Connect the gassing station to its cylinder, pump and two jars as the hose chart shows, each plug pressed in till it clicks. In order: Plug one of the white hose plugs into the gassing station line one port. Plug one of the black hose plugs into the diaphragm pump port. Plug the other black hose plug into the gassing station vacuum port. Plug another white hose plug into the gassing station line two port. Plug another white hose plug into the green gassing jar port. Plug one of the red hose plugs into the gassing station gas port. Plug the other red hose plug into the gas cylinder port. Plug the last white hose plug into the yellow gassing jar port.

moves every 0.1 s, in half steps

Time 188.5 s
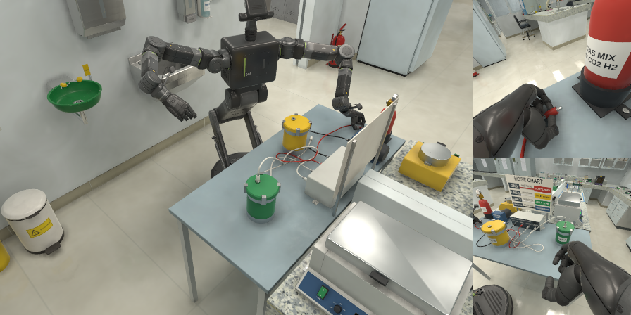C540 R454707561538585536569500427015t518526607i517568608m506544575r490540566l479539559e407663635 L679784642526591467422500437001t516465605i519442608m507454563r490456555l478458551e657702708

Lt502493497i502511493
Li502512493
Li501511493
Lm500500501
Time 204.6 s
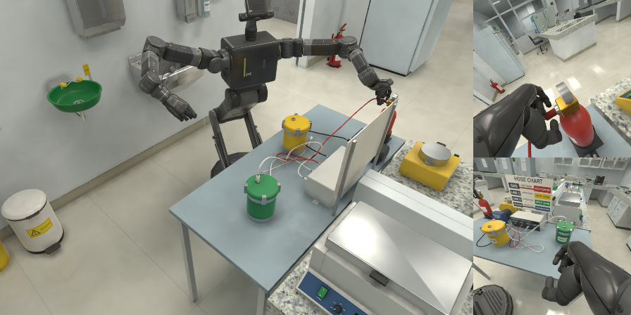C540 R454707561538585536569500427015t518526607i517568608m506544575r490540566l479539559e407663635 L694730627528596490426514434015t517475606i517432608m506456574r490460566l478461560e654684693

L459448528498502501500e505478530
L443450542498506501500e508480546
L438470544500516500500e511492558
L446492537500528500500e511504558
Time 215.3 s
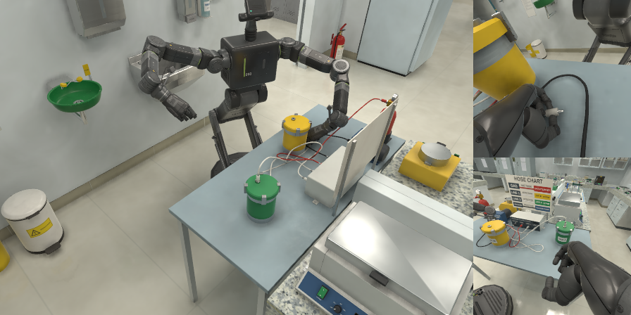C540 R454707561538585536569500428015t518526607i517568608m506544575r490540566l479539559e407663635 L606786618502596529600496507001t518466605i519442606m506456569r490460562l479460556e643707670

Lm500500497r500500497l500500498
hold
Li503518490m500500497r500499497l500499498
hold
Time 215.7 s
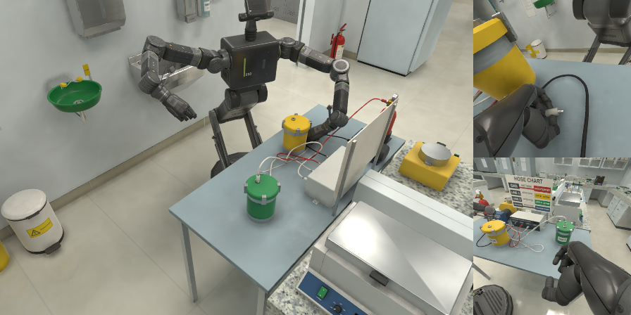C540 R454707561538585536569500428015t518526607i517568608m506544575r490540566l479539559e407663635 L606786618502596529600496507001t518465605i519442606m506456566r491460559l479460554e643707670

hold
Lt503481488m500499498r499499499l500499498
hold
hold
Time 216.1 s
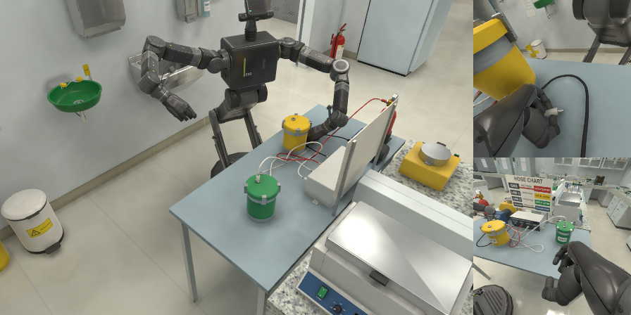C540 R454707561538585536569500427015t518526607i517568608m506544575r490540566l479539559e407663635 L606786618502596529600496507001t518465605i519442606m506455563r490458557l478458551e643707670

Lr500499499
hold
hold
hold
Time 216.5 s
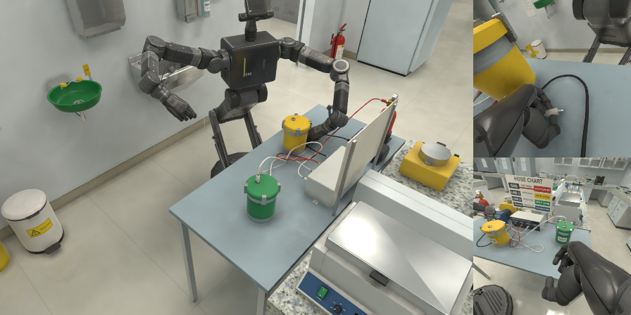C540 R454707561538585536569500427015t518526607i517568608m506544575r490540566l479539559e407663635 L606786618502596529600496507001t518465606i519442606m506455563r490458556l478458551e643707670

hold
hold
hold
hold
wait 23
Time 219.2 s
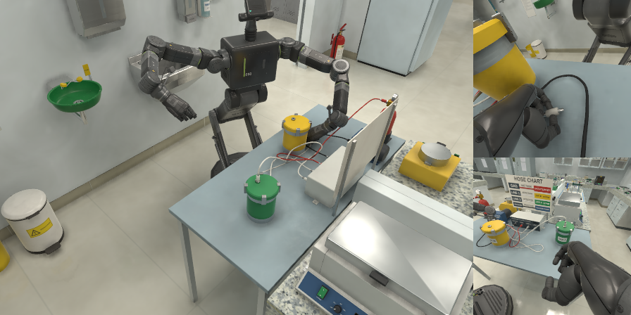C540 R454707561538585536569500427015t518526607i517568608m506544575r490540566l479539559e407663635 L606786618502596529600496507001t519465606i519442606m506455563r490458556l478458551e643707670

hold
hold
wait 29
L505484509
L509464518500500500500
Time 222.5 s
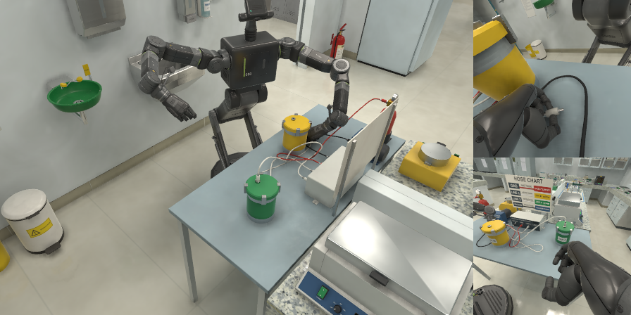C540 R454707561538585537569500427015t518526607i517568608m506544575r490540566l479539559e407663635 L606784619502596529600496507001t519465606i519442606m506455563r490458556l478458551e643707671

L509442524t501482489i504516491r500499499
L503434531496502501500t500486492i502513494m500499499l500500499e527460539
L498434529485504506500t500491494i502509496m500499498l500499499e531462550
L494444525474506510500t500492495i500508496m500500499e533472560
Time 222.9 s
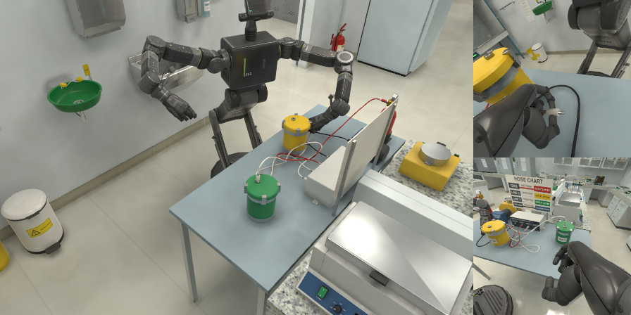C540 R454707561538585537569500428015t518526607i517568608m506544575r490540566l479539559e407663635 L607772624500597523600498505002t517465606i522442608m506454562r490457555l478458550e649700678

L492456520466506512500
L491460516464508511500t501492496m500500501l500501500
L490464512464508511500t501490495i501511494m500500501
L489464510462508512500t501492496i501509495
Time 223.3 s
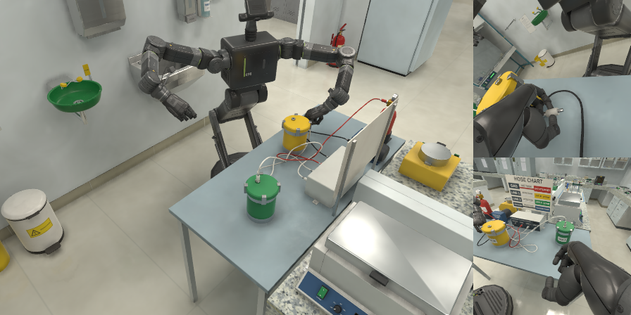C540 R454707561538585536569500427015t518526607i517568608m506544575r490540566l479539559e407663635 L604764625494600498600506499002t518465605i519441608m506455562r490457555l478458550e654698691

L489464510464508513500t501491495i501510494l501500501
L486462509464508513500t501489494i502512493
L481456507464508513500t502487493i503514492
L476450505464508511500t502485492i503516491
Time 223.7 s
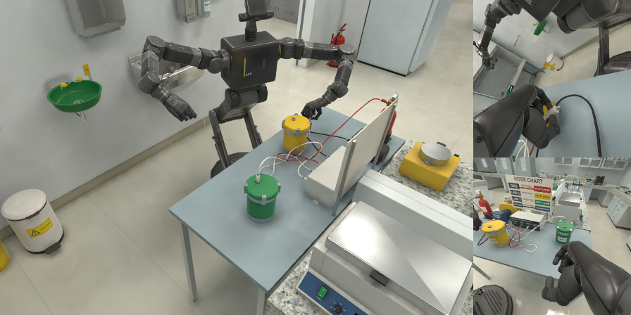C540 R454707561538585536569500427015t518526607i517568608m506544575r490540566l479539559e407663635 L600756625485595474599514491002t518465605i518442607m506455562r490457555l478458551e657699702

L472448500464508511500t502483491i504517489e506496538
L469448497466508511500t502481489i504519487e504496528
L469446492466508512500e503500525
L468446488466508512500e502502516
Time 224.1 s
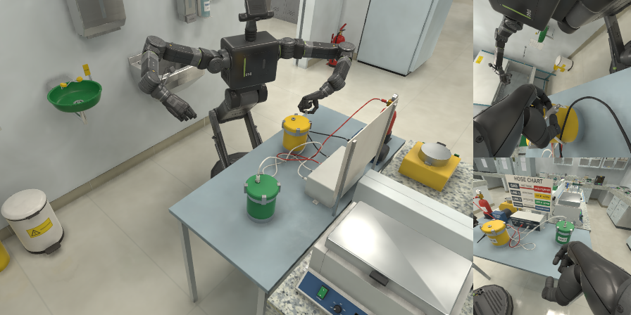C540 R454707561538585537569500427015t518526607i517568608m506544575r490540566l479539559e407663635 L594745623476585453597517482001t519465605i519442608m506455562r490457555l478458551e657698708

L467446485466506512500
L466450483466506511500
L466450478466508511500
L468454476466508511500
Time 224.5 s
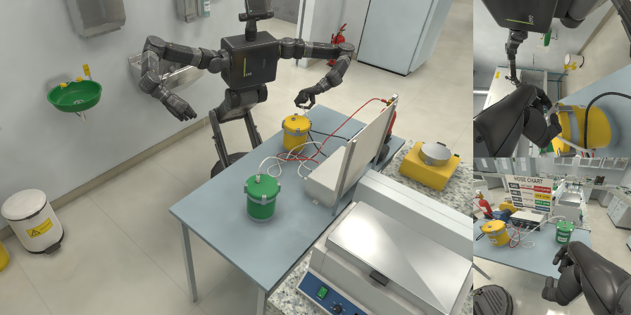C540 R454707561538585536569500428015t518526607i517568608m506544575r490540566l479539559e407663635 L587735619468570436594519473001t522465605i519442607m506455562r490457555l478458551e657699710

L467458474466508511500
L468464471464508511500
L473470472464508511500
L479476472464508511500t498482489
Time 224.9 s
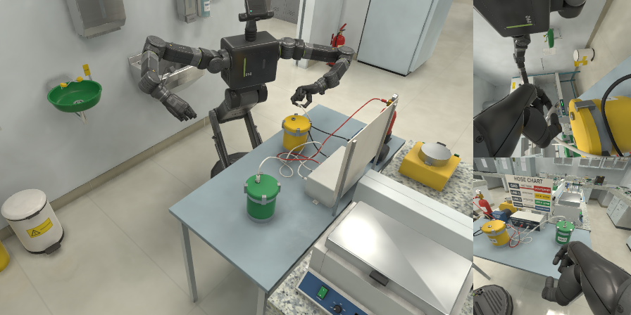C540 R454707561538585536569500427015t518526607i517568608m506544575r490540566l479539559e407663635 L580728612460550423591518464001t522465605i519442607m506455562r490457555l478458551e657704707

L482480475462508512500
L482486475462508512500e486562486
L481490471466508511500e481572477
L481496466469506509500e476572470
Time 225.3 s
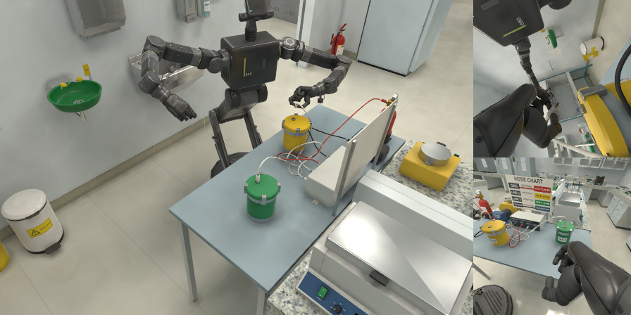C540 R454707561538585536569500427015t518526607i517568608m506544575r490540566l479539559e407663635 L576724606452527416588515455001t522465605i519442608m506455562r490457555l478458551e654715703

L484508468481504507500t498482490i504519486e477560472
L487520475491502503500e479546478
L493516488e487526488
hold
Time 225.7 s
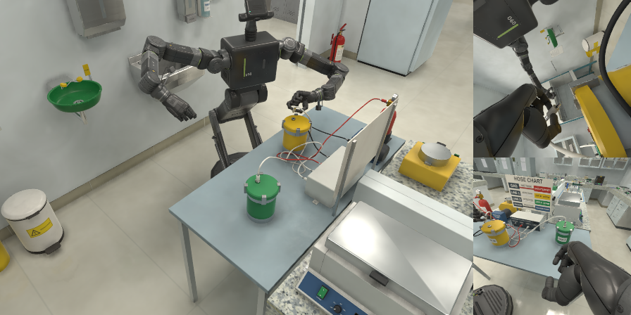C540 R454707561538585536569500427015t518526607i517568608m506544575r490540566l479539559e407663635 L573727601451520415587514453001t521465605i518442607m506455562r490457555l478458551e650725699

hold
hold
L503498501494500496500
L502498499486500492500t498483491i505519485e496512501
L501502497479500491500e490524502
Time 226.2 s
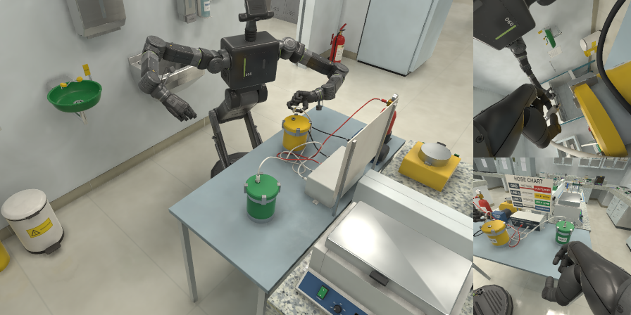C540 R454707561538585536569500427015t518526607i517568608m506544575r490540566l479539559e407663635 L574727601451518414587510452001t521465605i518442607m506455562r490457555l478458551e650725699

L499506498477500489500e486534503
L499508498476500487500e484536504
L499512498475500486500e482538504
L499514498476500487500e481538505
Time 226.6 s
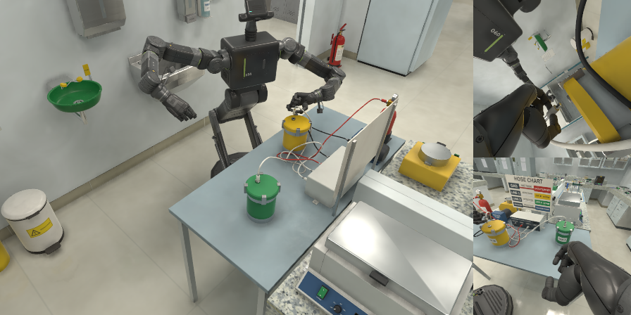C540 R454707561538585536569500427015t518526607i517568608m506544575r490540566l479539559e407663635 L573728600453508412588494452001t520465605i518442607m506455562r490457555l478458551e647733700

L499514498479502491500e481536505
L502512499485500493500e482530504
L502508499490500495500e486522503
Le492512501
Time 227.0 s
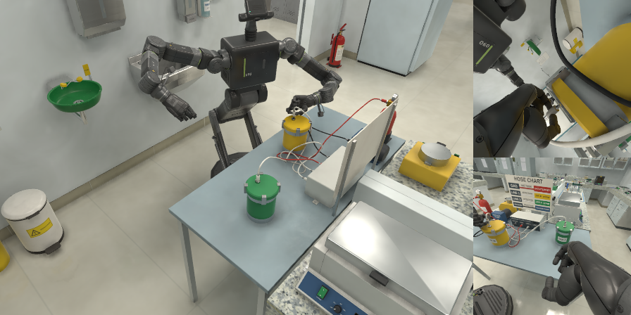C540 R454707561538585536569500427015t518526607i517568608m506544575r490540566l479539559e407663635 L573731600453500412587484453001t519465605i518442607m506455562r490457555l478458551e643739701

hold
hold
hold
hold
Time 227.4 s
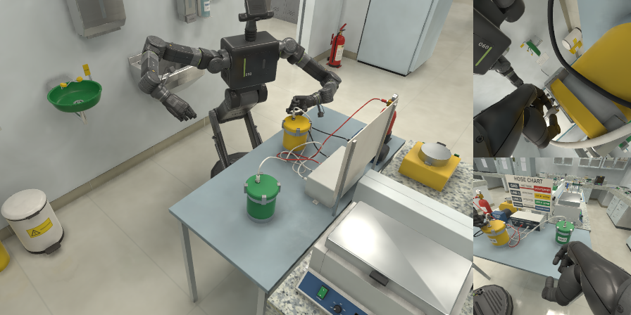C540 R454707561538585536569500428015t518526607i517568608m506544575r490540566l479539559e407663635 L573731600452500412587484453001t519465605i518442607m506455562r490457555l478458551e643740701

hold
hold
hold
Lt499483492i505519484
hold
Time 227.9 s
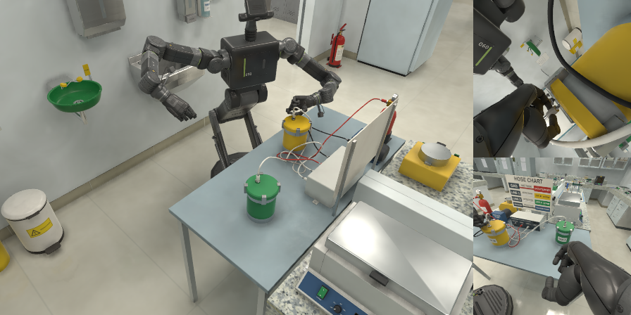C540 R454707561538585536569500427015t518526607i517568608m506544575r490540566l479539559e407663635 L573731600452500412587484453001t518465605i518442607m506455562r490457555l478458551e643739701

hold
hold
hold
L503498501504500505500
L503500503506500511500e489518504
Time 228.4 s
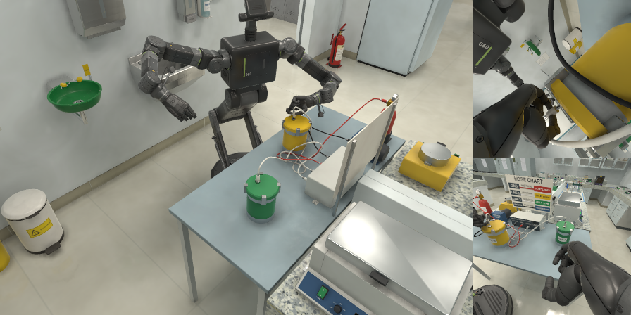C540 R454707561538585536569500427015t518526607i517568608m506544575r490540566l479539559e407663635 L573731600452500412587485453001t518465605i518442607m506455562r490457555l478458551e643740701

L501502504507500514500
L501504504507500512500e483526506
L501502504505500509500
L501502504502500506500
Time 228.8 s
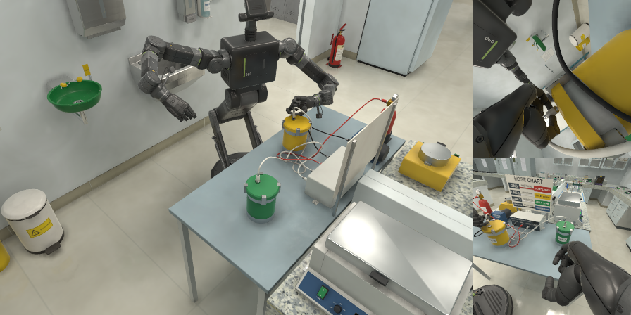C540 R454707561538585536569500427015t518526607i517568608m506544575r490540566l479539559e407663635 L573732600453501412588494453001t518465605i518442607m506455562r490457555l478458551e640744702

L503504501
L503504501
L503504501500500500500
L501504502
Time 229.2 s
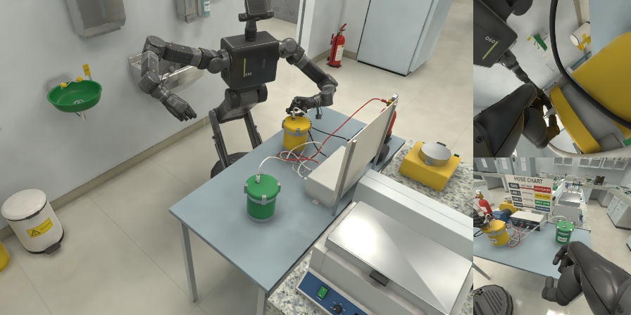C540 R454707561538585536569500427015t518526607i517568608m506544575r490540566l479539559e407663635 L573732601453500412588496453001t517465605i518442607m506455562r490457555l478458551e639745702

hold
hold
hold
hold
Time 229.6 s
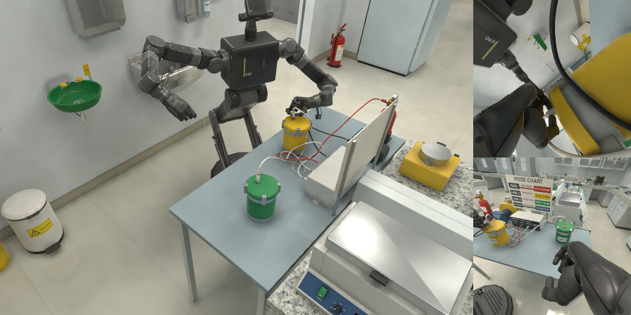C540 R454707561538585536569500427015t518526607i517568608m506544575r490540566l479539559e407663635 L573733601453500412588496453001t517465605i518442607m506455562r490457555l478458551e639745702

hold
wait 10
Lt502483493
hold
hold
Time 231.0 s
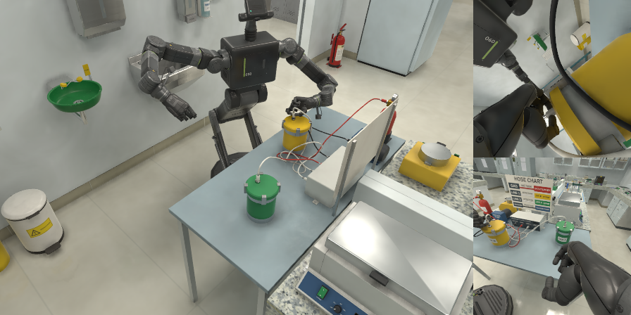C540 R454707561538585536569500427015t518526607i517568608m506544575r490540566l479539559e407663635 L573733601453500412588496453001t517465605i518442607m506455562r490457555l478458551e639745702

hold
hold
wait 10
L504502500502500499500
L504502500506500498500
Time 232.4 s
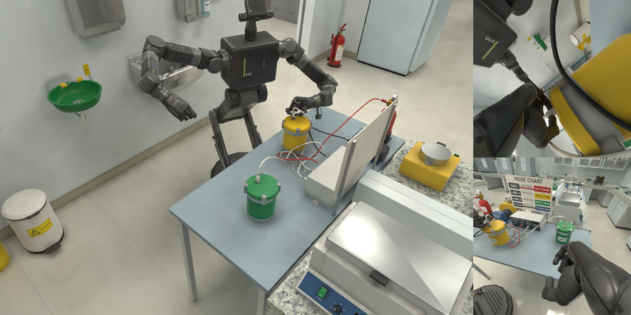C540 R454707561538585536569500427015t518526607i517568608m506544575r490540566l479539559e407663635 L573733601453501412588496453001t517465605i518442607m506455562r490457555l478458551e639745702

L505502502509500495500
L505504502512500493500t503483492i505519483
L505504502515500490500
L505506502517500489500
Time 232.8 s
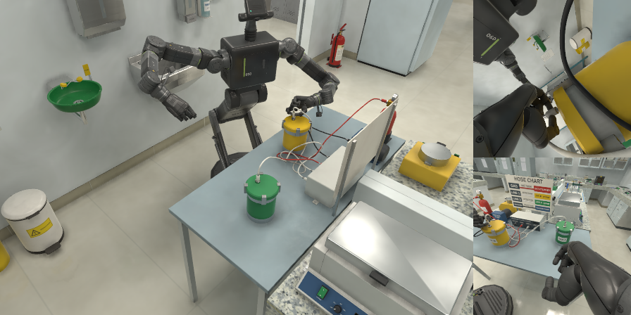C540 R454707561538585536569500427015t518526607i517568608m506544575r490540566l479539559e407663635 L573733601453509412588496452001t517465606i519443607m506455562r490457555l478458551e642741701

L505508502517498489500
L504508500518498491500
L504508500518500491500
L507508502516500492500
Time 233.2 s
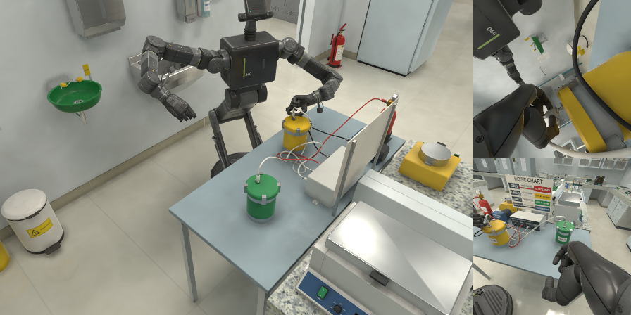C540 R454707561538585536569500427015t518526607i517568608m506544575r490540566l479539559e407663635 L573733601455522414588496453001t516465606i519443607m506455562r490457555l478458551e645736699

L505508502511500494500
hold
hold
hold
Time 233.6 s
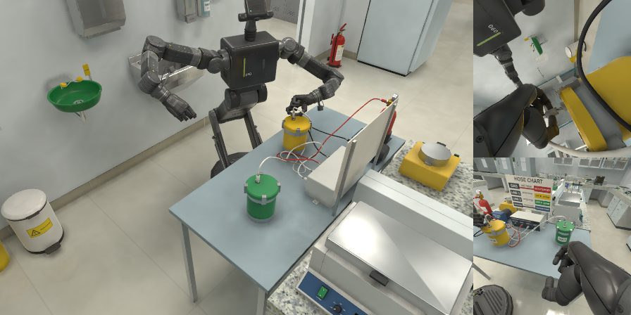C540 R454707561538585536569500427015t518526607i517568608m506544575r490540566l479539559e407663635 L573734601455527415588496453001t516465606i519443607m506455562r490457555l478458551e645734698

L504506500
L504502500
L503496501
L503492501
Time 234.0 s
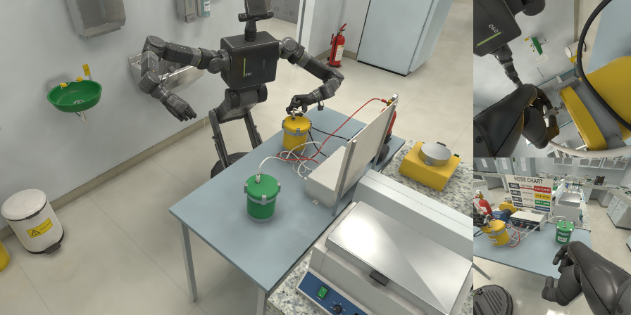C540 R454707561538585536569500428015t518526607i517568608m506544575r490540566l479539559e407663635 L574734601455527415588496453001t517466606i519443606m506455562r490457555l478458551e645734697

L502488499
L500488500
Lt504482492i505519485
hold
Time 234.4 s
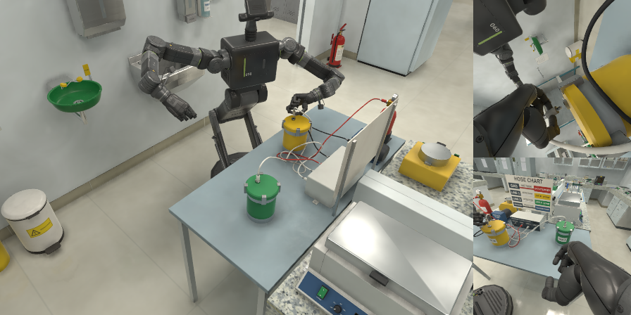C540 R454707561538585536569500428015t518526607i517568608m506544575r490540566l479539559e407663635 L573732601455528415588496452002t518466606i519443606m506455562r490457555l478458551e646733697

Lt502484493i504517486
Lt501488496i504514490m500500499l500500499
Lt500493498i503510492
Li502509494
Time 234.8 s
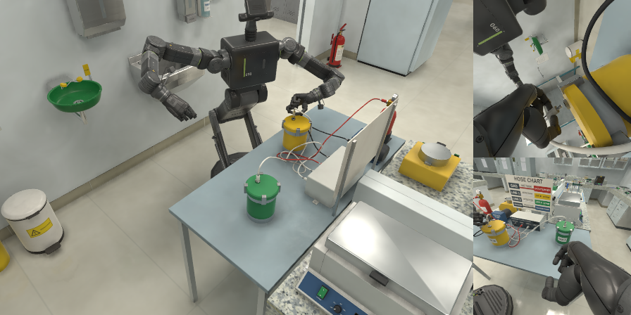C540 R454707561538585536569500427015t518526607i517568608m506544575r490540566l479539559e407663635 L573732601455527415588496452003t520467607i520443606m506455562r490457555l478458550e646734697

hold
Lm500500501l500500501
hold
hold
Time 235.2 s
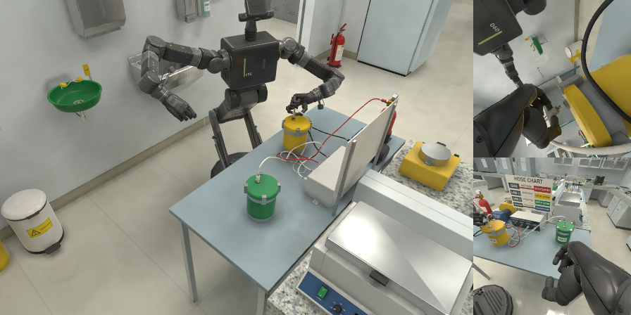C540 R454707561538585536569500427015t518526607i517568608m506544575r490540566l479539559e407663635 L573732601455528415588496452003t520468607i519443606m506455562r490457555l478458551e646733697

hold
hold
hold
hold
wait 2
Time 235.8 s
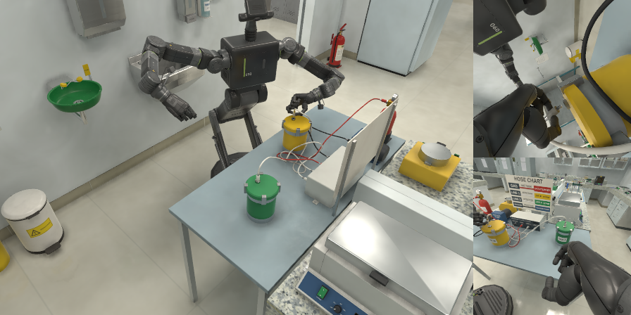C540 R454707561538585536569500428015t518526607i517568608m506544575r490540566l479539559e407663635 L573732601455528415588496452003t520468607i519443606m506455562r490457555l478458551e646733697

Lt499491496i502508495l501500500
hold
hold
hold
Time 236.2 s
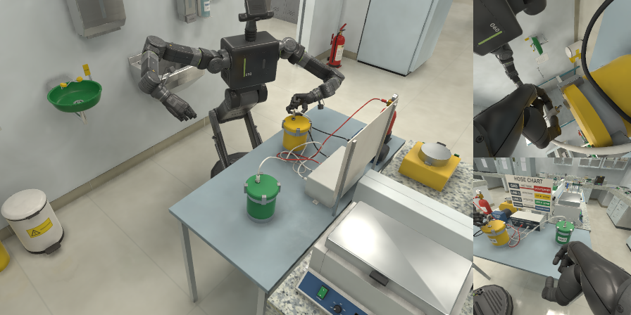C540 R454707561538585536569500428015t518526607i517568608m506544575r490540566l479539559e407663635 L573732601455528415588496452003t519467607i520443606m506455563r490457555l478458551e646734697

hold
hold
hold
hold
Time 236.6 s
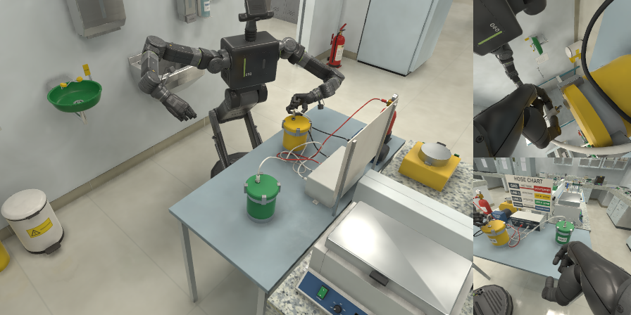C540 R454707561538585536569500427015t518526607i517568608m506544575r490540566l479539559e407663635 L573732601455528415588496452003t519467607i520443606m506455563r490457555l478458551e646734697

hold
hold
hold
Lt500490495
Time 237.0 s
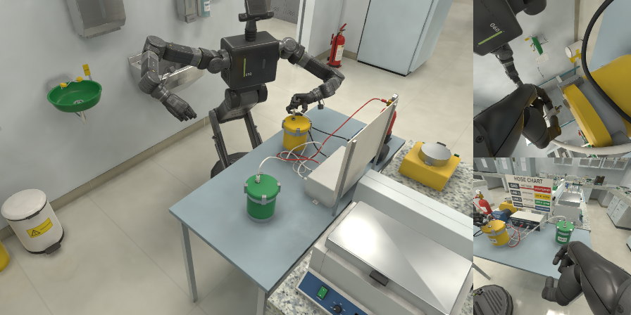C540 R454707561538585536569500427015t518526607i517568608m506544575r490540566l479539559e407663635 L573732601455527415588496452003t519467607i520443606m506455563r490457555l478458551e646734697

Lt500491496
hold
hold
hold
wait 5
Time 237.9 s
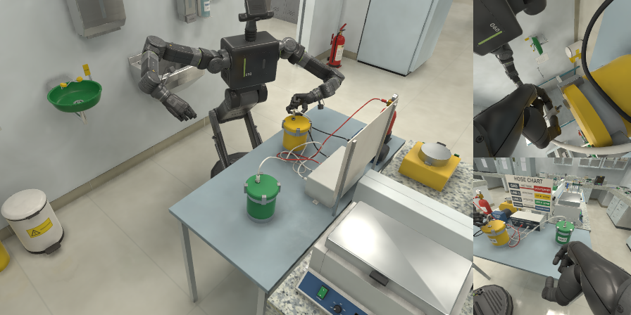C540 R454707561538585536569500427015t518526607i517568608m506544575r490540566l479539559e407663635 L573732601455528415588496452003t519467607i520443606m506455563r490457555l478458551e646734697

Lt500491496i500508496
hold
hold
hold
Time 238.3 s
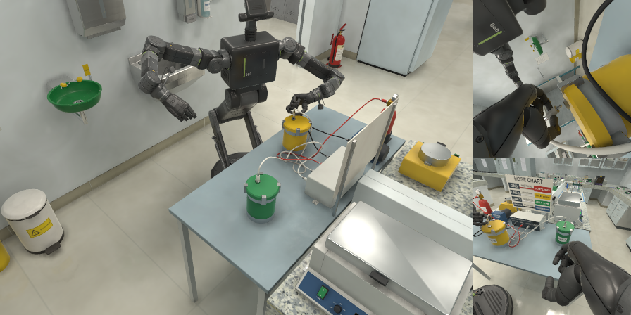C540 R454707561538585536569500427015t518526607i517568608m506544575r490540566l479539559e407663635 L573732601455528415588496452003t519467607i519443606m506455563r490457555l478458551e646734697

hold
hold
hold
hold
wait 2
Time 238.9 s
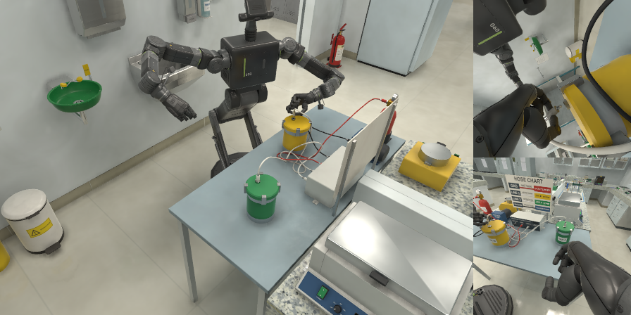C540 R454707561538585536569500428015t518526607i517568608m506544575r490540566l479539559e407663635 L573732601455528415588496452003t519467607i519443607m506455563r490457555l478458551e646734697

hold
hold
hold
hold
hold
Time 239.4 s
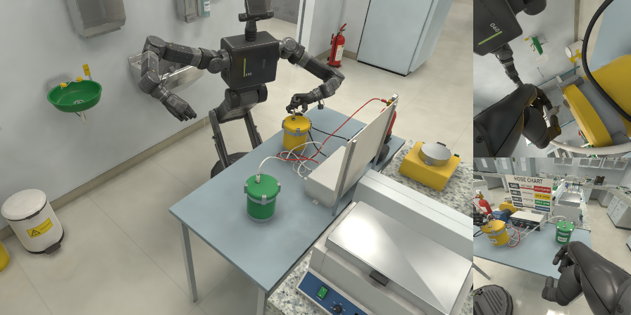C540 R454707561538585536569500427015t518526607i517568608m506544575r490540566l479539559e407663635 L573732601455528415588496452003t519467607i519443607m506455563r490457555l478458551e646734697

hold
hold
hold
hold
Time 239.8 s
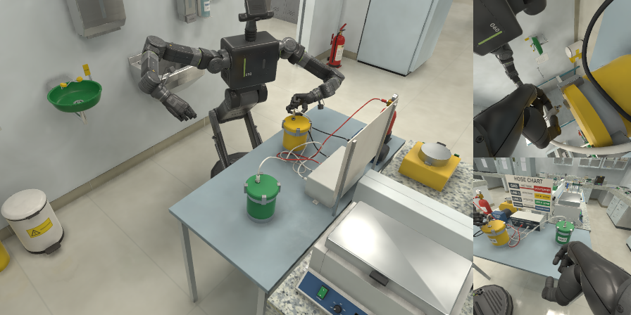C540 R454707561538585536569500427015t518526607i517568608m506544575r490540566l479539559e407663635 L573732601455528415588496452003t519467607i519443607m506455563r490457555l478458551e646734697

hold
L499500498
L498500494t499491495e501494491
L497502492
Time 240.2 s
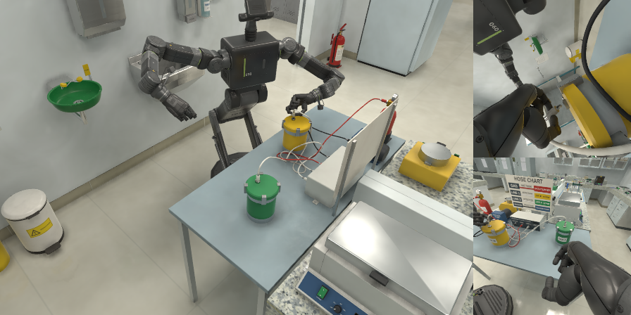C540 R454707561538585536569500427015t518526607i517568608m506544575r490540566l479539559e407663635 L573732600455528415588496452003t519467606i519443607m506455563r490457555l478458551e646733696

L497502492
L497504497
L499504498
L501506502
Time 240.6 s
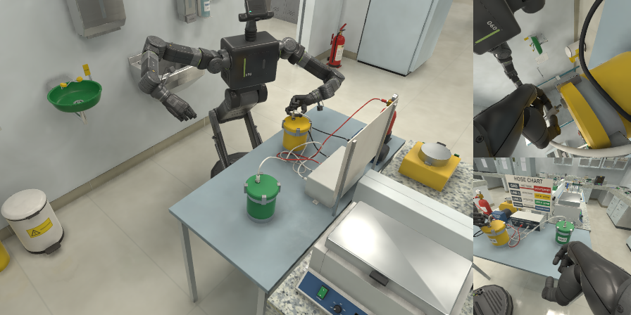C540 R454707561538585536569500427015t518526607i517568608m506544575r490540566l479539559e407663635 L572733599455528415588496452002t519466606i519443607m506455563r490457555l478458551e645733695

L501506502
L501504502
L502502499
L503502501
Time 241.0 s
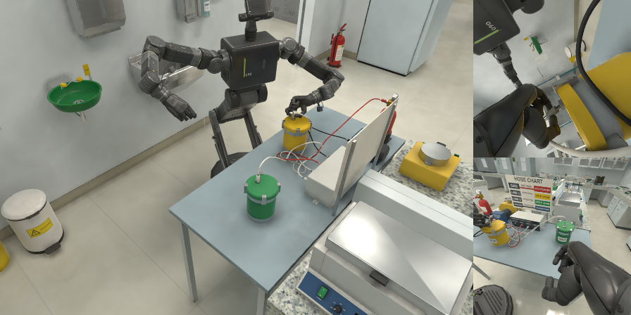C540 R454707561538585536569500428015t518526607i517568608m506544575r490540566l479539559e407663635 L572734599455527415588496452002t518466606i519442607m506455563r490457555l478458551e645734695

hold
Lt500489495i502510494
Lt501487494i503512493
Lt501485492i503514491
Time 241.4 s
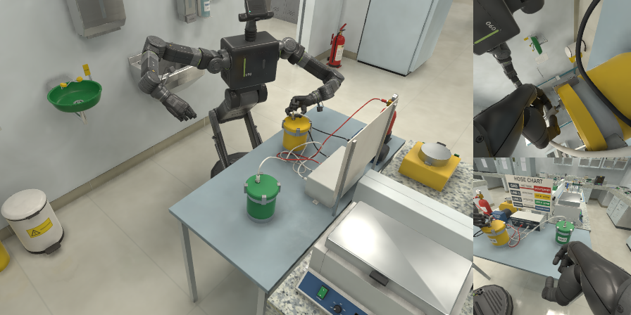C540 R454707561538585536569500427015t518526607i517568608m506544575r490540566l479539559e407663635 L572734599455527415588496452002t518466606i518442607m506455563r490457555l478458551e645734695

Lt502483491i504516490
Lt502481489i504517488
Li504518488
Lt502479488i504520487
